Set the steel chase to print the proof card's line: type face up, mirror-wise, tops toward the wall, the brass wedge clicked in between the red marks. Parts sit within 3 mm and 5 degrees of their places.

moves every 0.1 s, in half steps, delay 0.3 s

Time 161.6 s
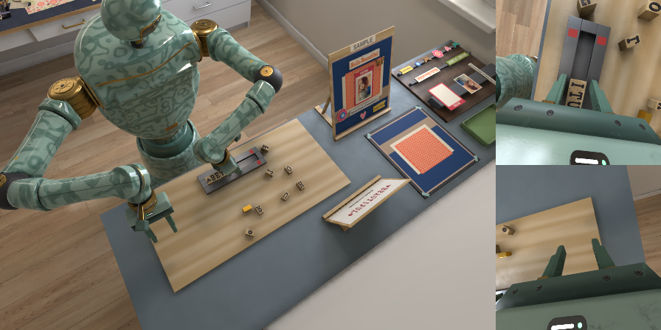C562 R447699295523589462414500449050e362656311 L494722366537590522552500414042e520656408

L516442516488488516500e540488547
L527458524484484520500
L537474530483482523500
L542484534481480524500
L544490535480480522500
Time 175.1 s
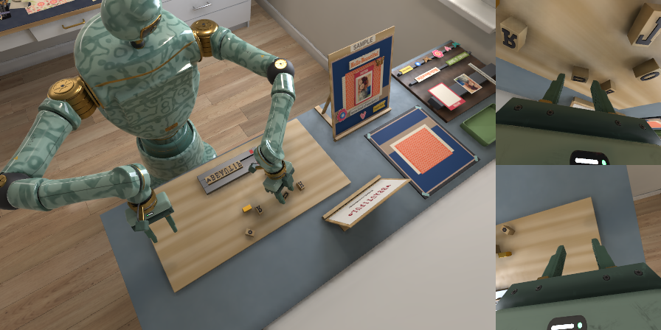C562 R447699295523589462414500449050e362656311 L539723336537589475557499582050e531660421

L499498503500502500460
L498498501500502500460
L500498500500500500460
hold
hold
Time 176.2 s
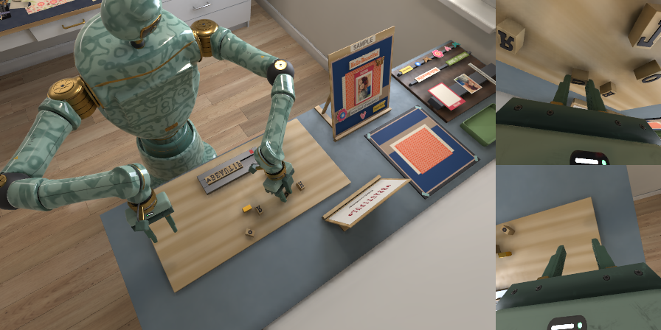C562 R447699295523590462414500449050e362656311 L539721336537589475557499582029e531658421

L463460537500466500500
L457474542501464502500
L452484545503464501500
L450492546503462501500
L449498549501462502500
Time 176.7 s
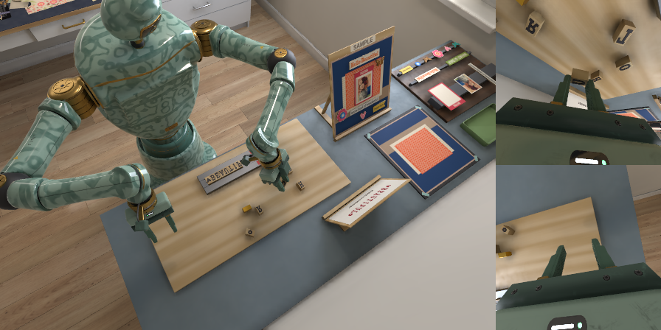C562 R447699295523589462414500449050e362656311 L533707342542589482538500593029e530649422

L449500549500462500500
L449500549502462499500
L447502548503462501500
L447504548501464502500
L448508547501464502500
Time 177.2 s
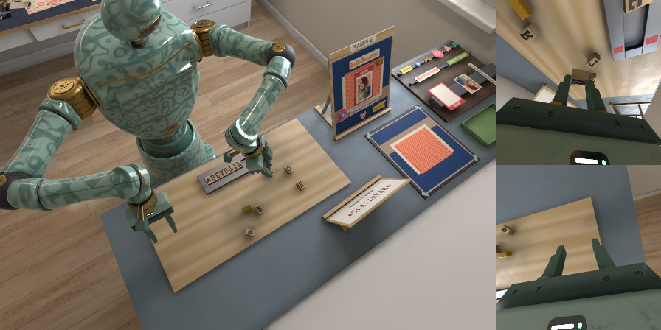C562 R447699295523590462414500449050e362656311 L520705355546589497504501600029e528645420

L450514546503462501500
L455524539503464501500
L462534530500466500500
L477534520500466500500
L490528510500470500500
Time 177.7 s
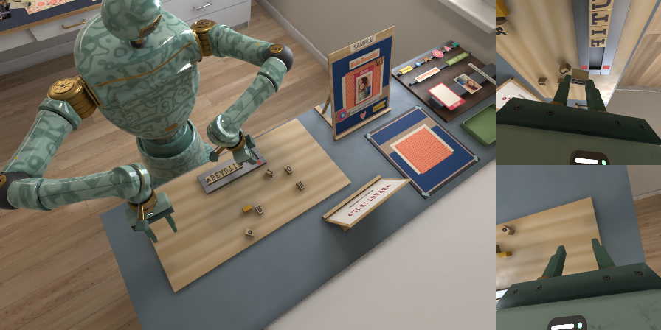C562 R447699295523589462414500449050e362656311 L507708368544589513470500595029e527646417

L497518504500482500500
L500510500
L500504500
hold
hold
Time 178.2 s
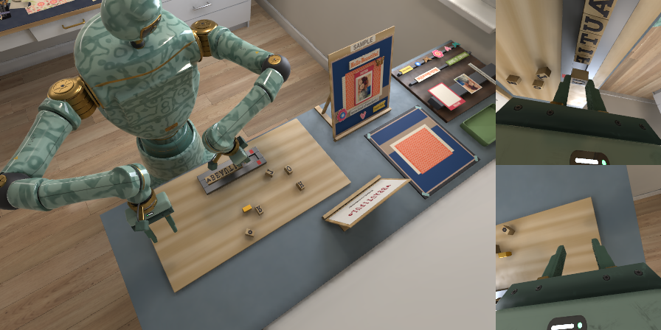C562 R447699295523590462414500449050e362656311 L503715371540589523448501586029e526652415

L501510502
L501520502501500502500
L500520500
L500516500
L496514500
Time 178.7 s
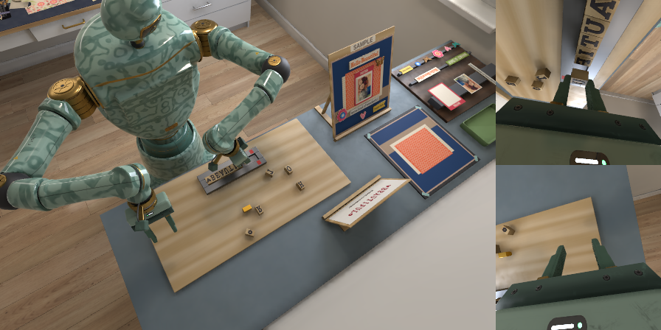C562 R447699295523589462414501449050e362656311 L503717371539589523448500586029e526654415

L495512498
L495508498
L494506497
L495506498
hold
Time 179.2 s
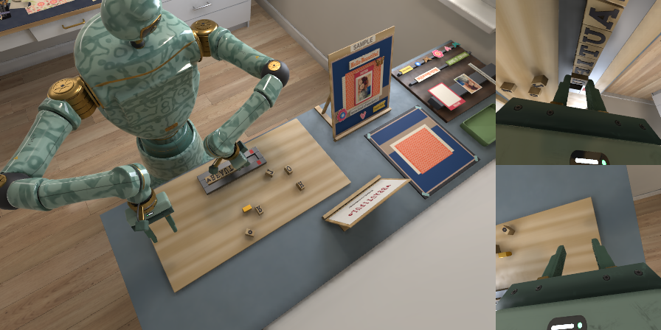C562 R447699295523589462414500449050e362656311 L503721371539589524448500586029e526657414

hold
hold
L498500501500500500515
hold
hold
L501500502
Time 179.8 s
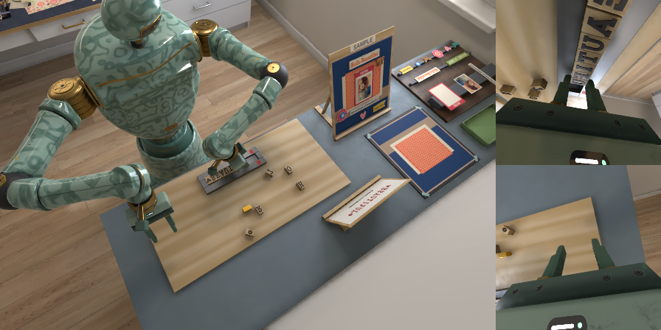C562 R447699295523589462414500449050e362656311 L502722370539589523448500586029e525657413

L501488502500500500506
L500468500
L500452500497498504500
L502444499492492511500
L511448496487486518500
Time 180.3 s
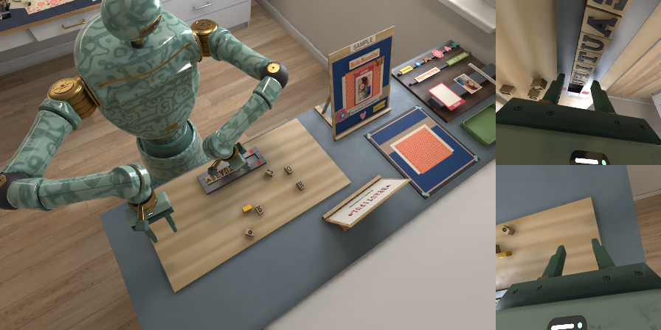C562 R447699295523590462414500449050e362656311 L502721370539589524448500586050e525655413

L521460493483482523500
L528474489481480524500
L536482487480480525500
L541488487479480523500
L541494487478480522500
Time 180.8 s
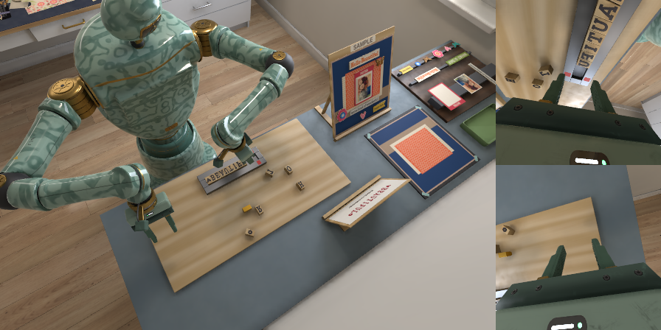C562 R447699295523589462414501449050e362656311 L505708369523596517439500579050e532653423

L541498484477480520500
L541500484475482521500
L543504483474482519500
L543510483474480519500
L534518483473480517500
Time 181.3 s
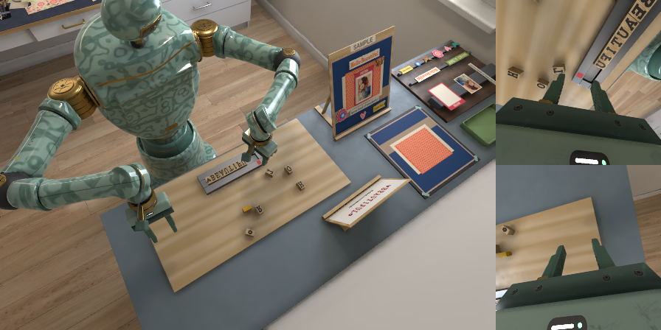C562 R447699295523589462414501449050e362656311 L516706364500600499425500567050e538662435

L522530486473480517500
L509532488474482515500
L502528492477484513500
L498518497484488509500
L497512499
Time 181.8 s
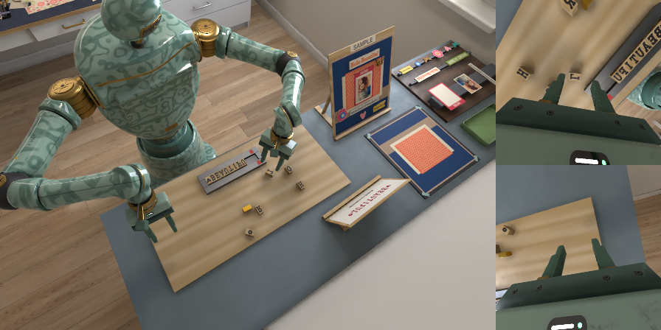C562 R447699295523589462414501449050e362656311 L525712360484595474414500552050e541675446

L498506501
L498504501
hold
hold
hold
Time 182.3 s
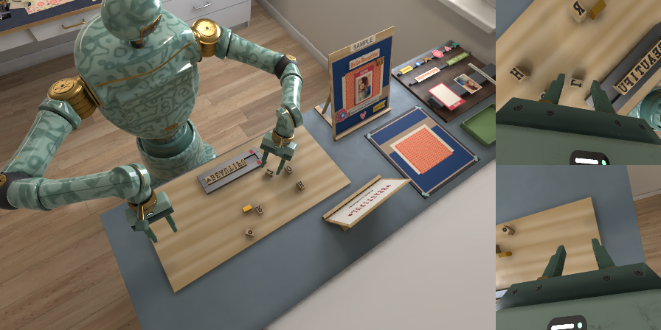C562 R447699295523589462414501449050e362656311 L525715359482591464411500546050e540680450

L501514502497500499500
L501528502497498499500
L499530503
L498526501
L500518500
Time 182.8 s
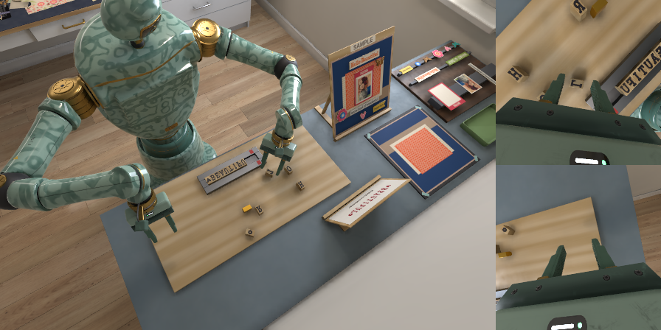C562 R447699295523589462414500449050e362656311 L525719359482591463411501545050e540682451

L500510500
L499504503
L499500503
hold
L500498500500500500460
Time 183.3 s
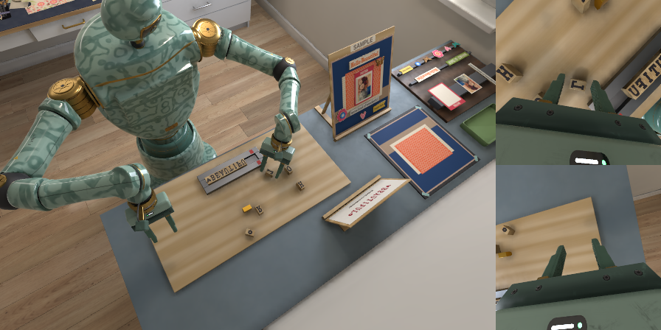C562 R447699295523589462414500449050e362656311 L525723359482591463411501545050e539684451

L500498500500500500460
L498498501500500500460
L498500501500500500490
L500500500500500500490
L500498500500500500490
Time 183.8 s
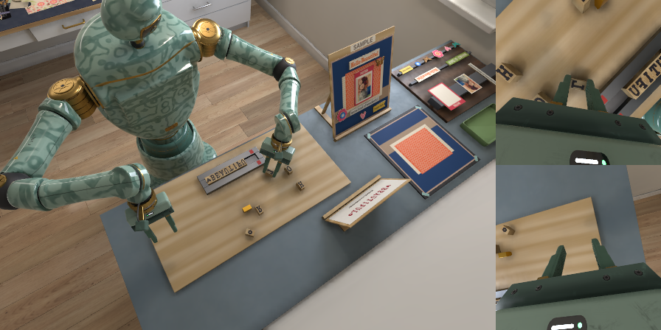C562 R447699295523589462414500449050e362656311 L525723359482591463411501545029e539684451

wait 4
L498478501
L498458501500502500500
L497452502500510500500
L495458503500520500500
L495470503500528500500
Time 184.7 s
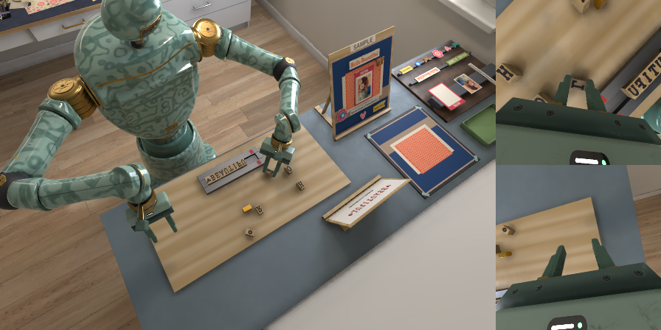C562 R447699295523590462414500449050e362656311 L525720359482591463411501545029e540682451

L493480504500534500500
L493484504500538500500
L491486505500538500500
L491488505498538501500
L494490506498536501500
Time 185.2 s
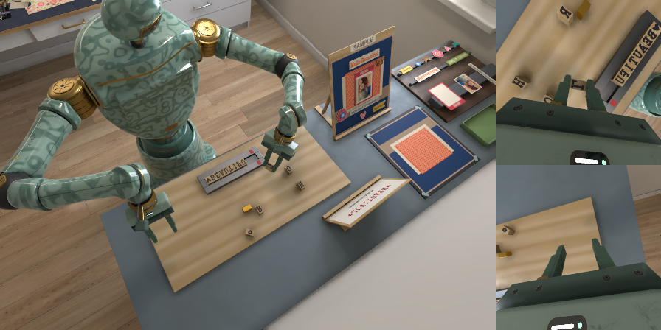C562 R447699295523589462414500449050e362656311 L523712359474591468424501565029e541677448

L496494505500522500500
L497496502
hold
hold
L496494505500516500500
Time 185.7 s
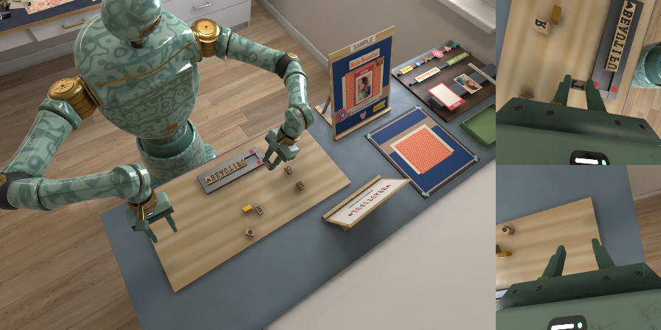C562 R447699295523589462414500449050e362656311 L522710360465591477445500584029e541674445

L492492507499532498500
L490490508499538498500
L490490508500538500500
L490492508500538500500
L489492509500538500500
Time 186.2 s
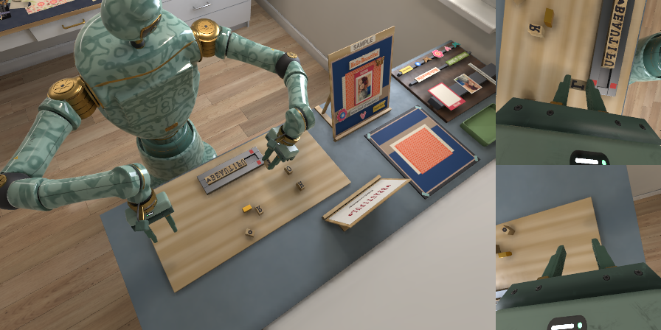C562 R447699295523589462414500449050e362656311 L521709361463591482459501591029e540671442

L489492509500538500500
L489492509500538500500
L490492510500538500500
L490494510499538498500
L490496510499538498500
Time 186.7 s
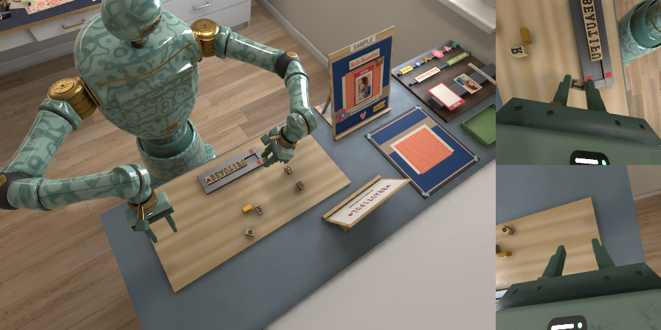C562 R447699295523589462414500449050e362656311 L518707363458591497494501600029e539666437

L491496509500538500500
L489496509500538500500
L489496509500538500500
L490498510500538500500
L491498509500538500500
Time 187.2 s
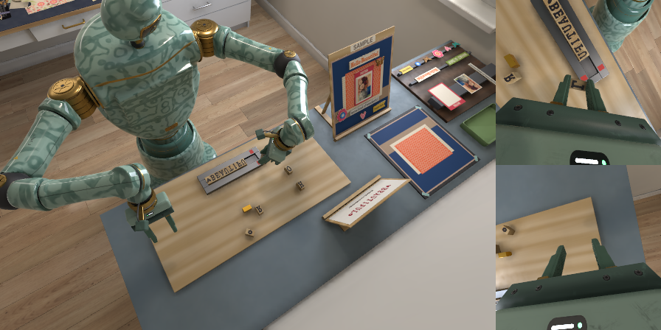C562 R447699295523589462414500449050e362656311 L516706366460591512530501595029e537661432

L491498509499538498500
L491498509499538498500
L491498509500538500500
L490498508500538500500
L490498508500538500500
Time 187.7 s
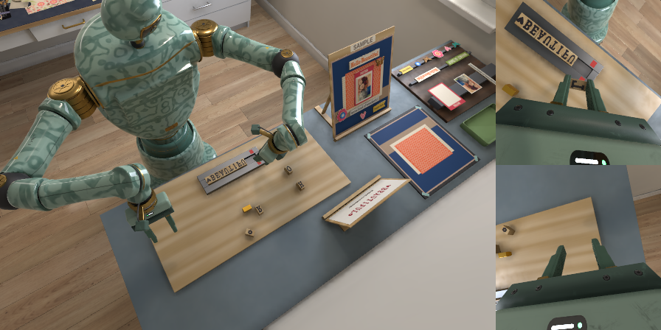C562 R447699295523589462414500449050e362656311 L514706368467591525562501579029e534656427

L491500509500538500500
L493500508499538498500
L492500507499538498500
L492500507500538500500
L493500508500538500500
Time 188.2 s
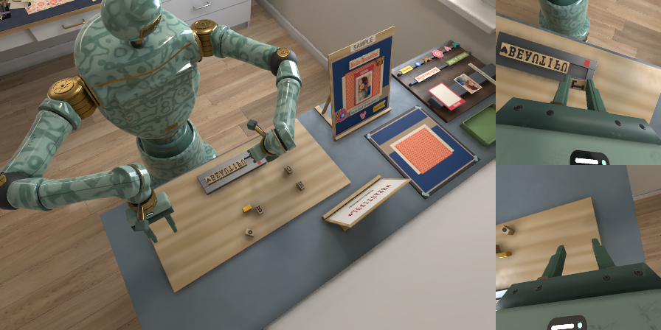C562 R447699295523589462414500449050e362656311 L512706371478591536586501551029e532651423

L492500507499538498500
L492500507499538498500
L492502507502538499500
L494502506502538499500
L494502506500538500500
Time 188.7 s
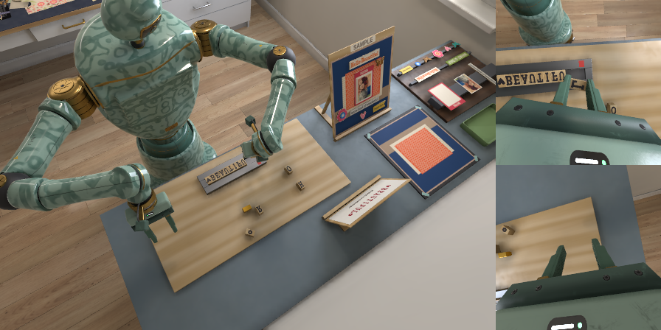C562 R447699295523589462414500449050e362656311 L510706372493591541599500517029e529647420

L494502506500538500500
L493504504500538500500
L493504504500536500500
L493504504499536498500
L495506503499538498500
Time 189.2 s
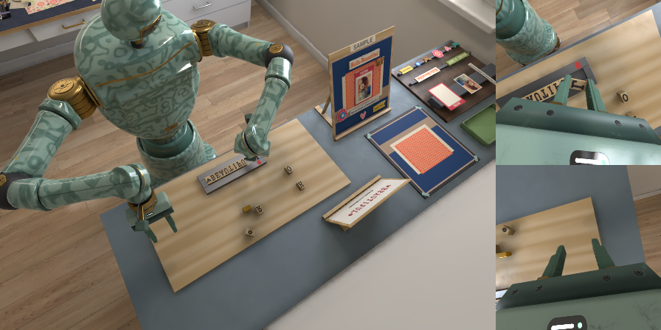C562 R447699295523589462414500449050e362656311 L508707374508590542598500481029e527644419

L497506502500538500500
L497508502500538500500
L497508502500538500500
L497508502500538500500
L498510501500538500500
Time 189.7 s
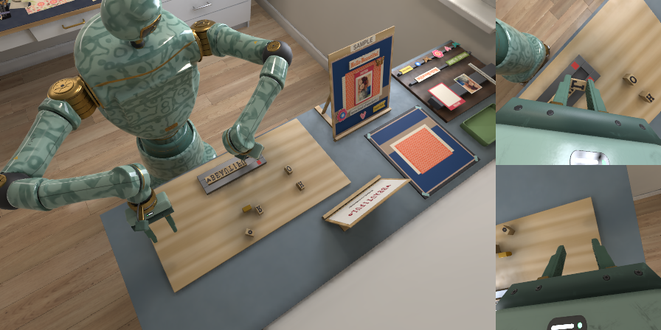C562 R447699295523589462414500449050e362656311 L507709374522590536585500447029e526641418

L500510500500536500500e505504504
L501516497498534501500
L501520497497530499500
L500516500499518498500
L500510500
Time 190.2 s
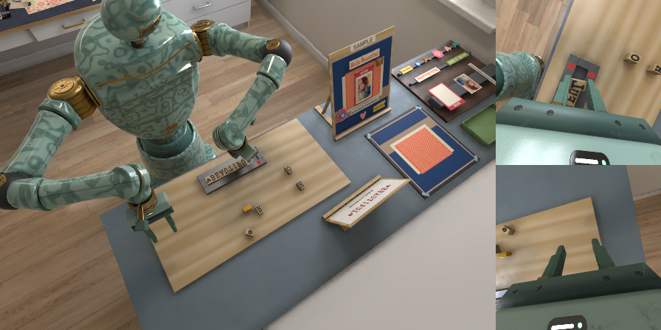C562 R447699295523590462414500449050e362657311 L507712374534590526561500421029e526641419

hold
hold
L499500503
hold
hold
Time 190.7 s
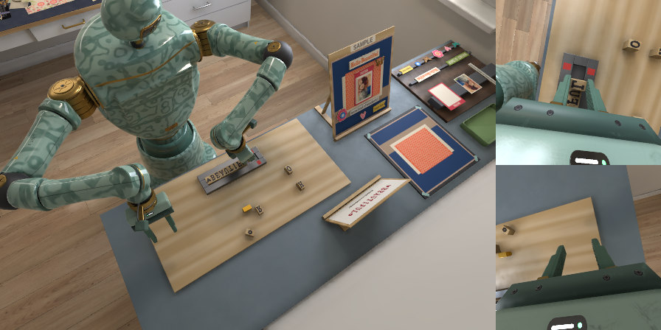C562 R447699295523589462414500449050e362656311 L507716374537590522552500414029e526642419

hold
L498508501
L498518501501502502500
L500520500
L500516500500500500500
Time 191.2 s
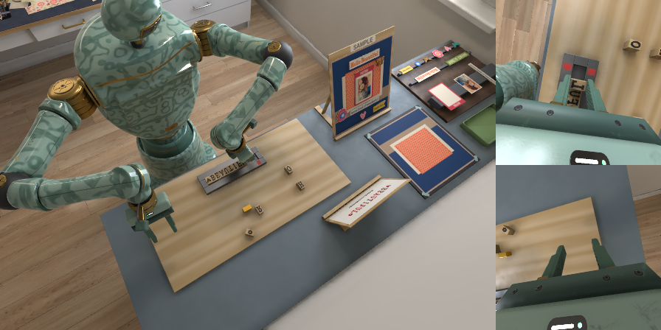C562 R447699295523589462414500449050e362656311 L507716374536591522552500414029e526643418

L498514501
L496512500
L495510498
L492508498
L495506498
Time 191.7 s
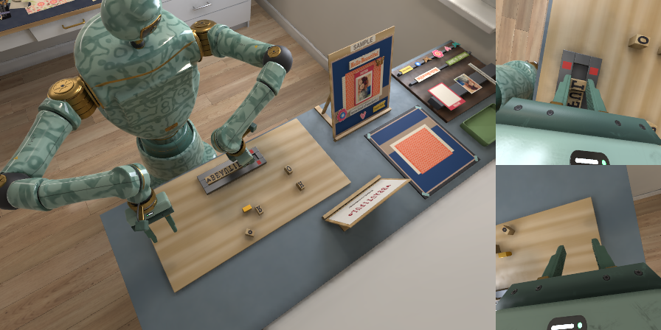C562 R447699295523589462414500449050e362656311 L507721373536591522551500414029e526646417

hold
L498502501
L498500501
hold
hold
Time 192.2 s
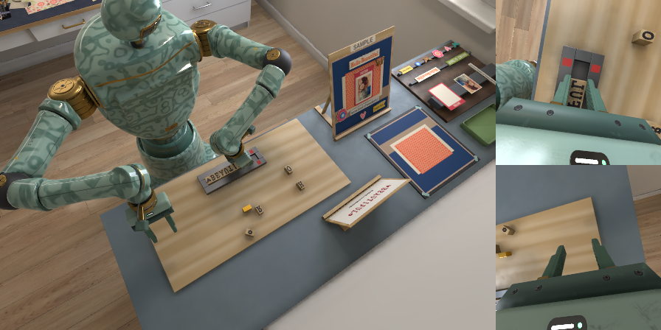C562 R447699295523589462414500449050e362656311 L506723373536591522551500414029e526647416

L498498501500500500515
hold
hold
L501500502
L501488502500500500506
L498468501
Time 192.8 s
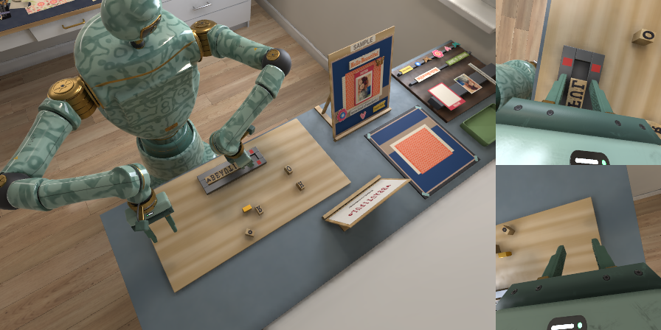C562 R447699295523589462414500449050e362656311 L506723373536591522551500414044e526647416

L498448492497496504500
L499432478492490511500
L500436459487482518500
L502456437484478520500
L504476420480478522500
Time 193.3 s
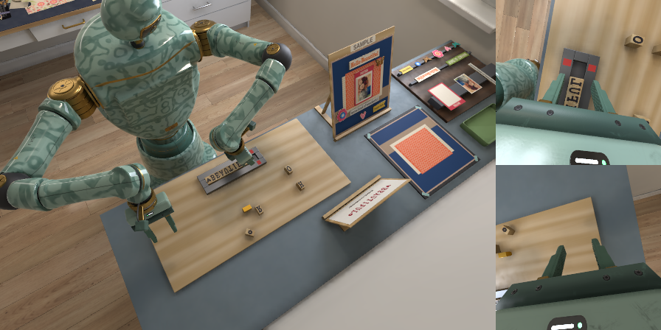C562 R447699295523589462414501449050e362656311 L506712371532592521554500416050e526641418

L504488413480478522500
L506496412479476521500
L507500409477476520500
L507502409476476518500
L507500409475476516500
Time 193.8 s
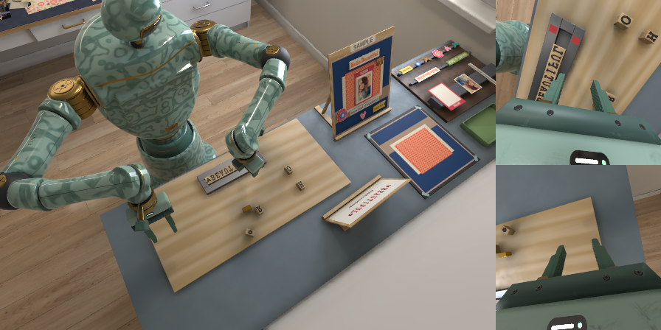C562 R447699295523589462414500449050e362656311 L506706350509599510571501430050e523645414

L507500409474476515500
L507500409472476516500
L506504408471476514500
L506508408472476511500
L500518418472478511500
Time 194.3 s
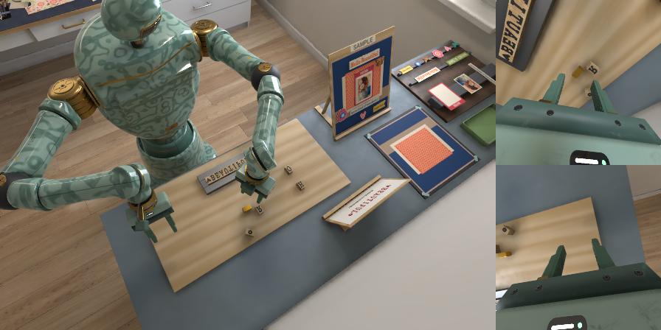C562 R447699295523589462414500449050e362656311 L508706325492599488585501447050e516654404

L491534434474478510500
L490540457476478506500
L496532477475480505500
L500522491480484504500
L499512498
